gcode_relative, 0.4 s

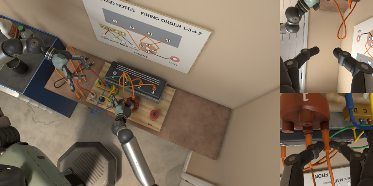R 616 26 155, 61 48 -63, -59 80 3, 6, tips 0 -12 143, 23 78 145, 0 12 145, -23 84 143. L 544 196 446, 34 -84 -42, 93 38 -1, 27, tips 0 23 145, 23 -100 132, 0 -22 146, -23 -102 130. Base. Camera 459 -249 1309, 21 21 -96, 70 -72 0

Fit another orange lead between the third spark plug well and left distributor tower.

T1 G91 G1 X-0.4 Y-0.1 Z0.3 A0.0 B0.0 C0.0 S7.1
T1 M100 (thumb) 0.0 -37.8 25.7
T1 M100 (middle) 0.0 52.2 50.0
T1 M100 (ring) 0.0 -3.4 3.0
T2 G91 G1 X-0.5 Y-0.1 Z0.2 A0.0 B0.0 C0.0 S26.6
